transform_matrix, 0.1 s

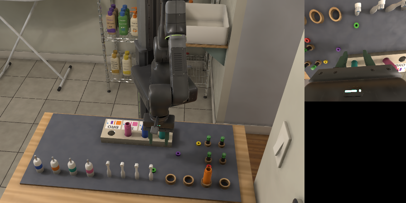R 473 -192 91, -1 0 -100, -43 -90 0, 48. Base. Camera 1273 -495 1026, -72 25 -65, 33 94 0
matrix: 0.903 -0.430 -0.008 0.473 -0.430 -0.903 -0.001 -0.192 -0.007 0.004 -1.000 0.091; gripper: 0.048
base: 0.000 0.000 0.000

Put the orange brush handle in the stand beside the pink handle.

matrix: 0.903 -0.430 -0.004 0.520 -0.430 -0.903 0.001 -0.163 -0.005 0.001 -1.000 0.099
